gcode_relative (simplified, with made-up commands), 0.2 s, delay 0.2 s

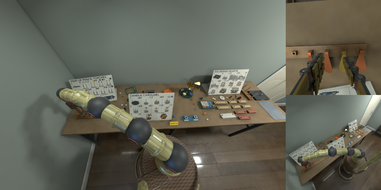R 657 543 117, 0 -1 -100, 33 94 -1, 45. Base. Camera 51 176 936, 57 -23 -79, -36 -93 1

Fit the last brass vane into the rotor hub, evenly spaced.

G91 G1 X-0.3 Y-1.4 Z1.1
M100 (base) 1.8 6.8 0.0
